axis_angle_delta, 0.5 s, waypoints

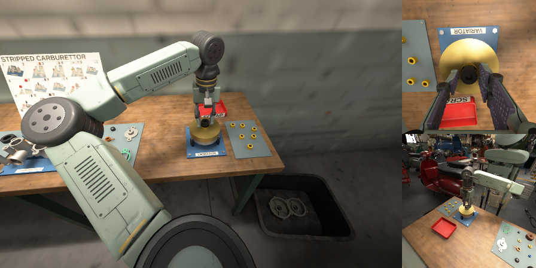R 653 -61 119, 0 0 -100, 3 100 0, 37. Base. Head -5 46. Camera 236 -7 483, 69 -6 -72, -9 -100 0

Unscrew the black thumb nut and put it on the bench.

position: 0.1 0.0 -0.1; rotation: 0.00 0.00 -1.00 42.4; gripper: 2.1
base: -0.1 0.0 0.0
